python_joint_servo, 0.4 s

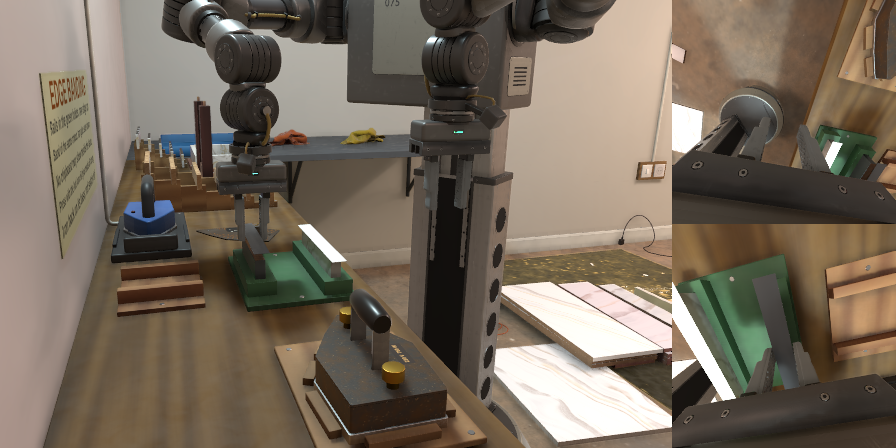R joints 90 10 -112 92 -68 0 -63, 511 -93 91, 0 0 -100, 81 -59 0, 27. L joints 107 29 -120 132 -64 -2 63, 397 210 171, 0 0 -100, 81 -58 0, 38. Torso joints 767. Camera 1179 590 367, -77 -58 -26, -60 80 1
right.servo_j([1.577, 0.182, -1.954, 1.599, -1.190, -0.008, -1.099])
right.gripper.move(0.027)
left.servo_j([1.873, 0.503, -2.096, 2.299, -1.117, -0.041, 1.092])
left.gripper.move(0.038)
torso.move(0.767)

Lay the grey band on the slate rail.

right.servo_j([1.541, 0.174, -1.971, 1.566, -1.167, -0.027, -1.122])
right.gripper.move(0.025)
